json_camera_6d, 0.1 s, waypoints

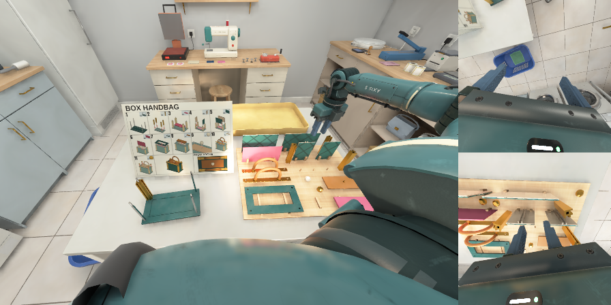R 362 -85 667, 0 70 71, 95 -22 21, 36. L -547 21 201, 0 69 72, -39 66 -64, 110. Base. Head -29 46. Camera 585, 0 -70 -72
{"right": {"position": [0.362, -0.085, 0.667], "rotation": [-0.304, -0.679, 0.668, 0.953, -0.219, 0.211], "gripper": 0.036}, "left": {"position": [-0.547, 0.021, 0.201], "rotation": [0.921, 0.281, -0.271, -0.390, 0.665, -0.637], "gripper": 0.110}, "base": [0.000, 0.000, 0.000], "head": [-0.510, 0.801]}

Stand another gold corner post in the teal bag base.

{"right": {"position": [0.413, -0.097, 0.679], "rotation": [-0.246, -0.689, 0.682, 0.969, -0.177, 0.171], "gripper": 0.036}, "left": {"position": [-0.547, 0.021, 0.201], "rotation": [0.916, 0.290, -0.276, -0.400, 0.660, -0.636], "gripper": 0.110}, "base": [0.000, 0.000, 0.000], "head": [-0.508, 0.801]}
